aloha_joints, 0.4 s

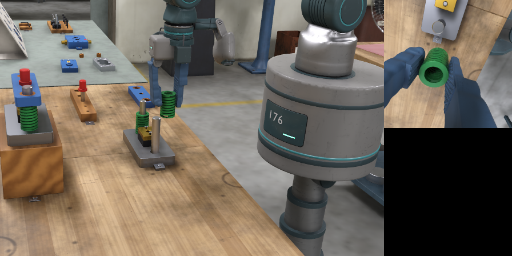R joints 6 28 119 1 33 -79, 494 -45 170, 0 1 -100, -95 30 0, 32. Torso joints 296. Base. Camera 1160 839 561, -59 -72 -38, -79 61 7
[0.101, 0.490, 2.075, 0.015, 0.576, -1.380, 0.36, 0.296, 0.000, 0.000, 0.000]

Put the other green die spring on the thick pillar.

[0.185, 0.523, 2.061, -0.004, 0.557, -1.448, 0.23, 0.296, 0.000, 0.000, 0.000]
